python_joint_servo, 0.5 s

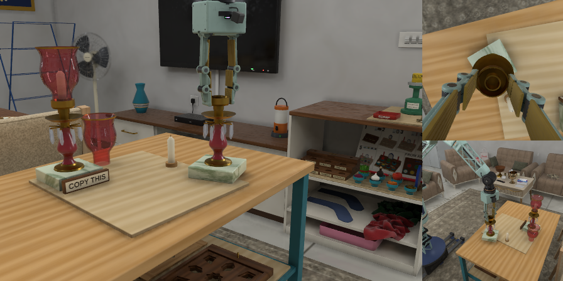R joints -11 48 87 0 44 32, 892 162 233, 0 0 -100, 37 93 0, 58. Torso joints 228. Base. Camera 247 1016 390, 60 -76 -26, -79 -62 0
arm.servo_j([-0.185, 0.842, 1.522, 0.003, 0.775, 0.558])
arm.gripper.move(0.058)
torso.move(0.228)
base.move(0.000, 0.000, 0.000)

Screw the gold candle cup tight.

arm.servo_j([-0.186, 0.841, 1.526, -0.001, 0.773, 1.108])
arm.gripper.move(0.048)
